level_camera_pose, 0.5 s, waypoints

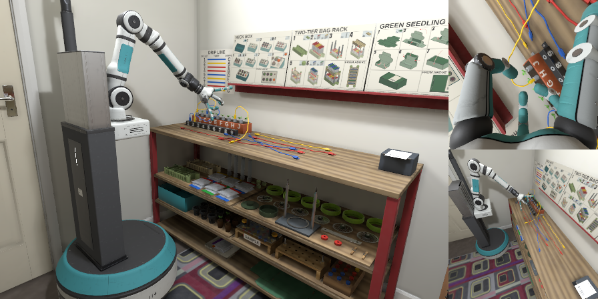R -14 205 1704, 79 58 18, -38 26 89, 40, tips 0 -28 133, 111 -36 131, 17 23 133, -16 22 133, -113 -36 129. Base. Camera 1173, 1 27 96, 100 -2 0
R497551676579558518462526589040t500500500i500500500m500500500r500500500l500500500 B500500500

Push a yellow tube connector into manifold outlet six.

R498552669578562508499489599040i502499497
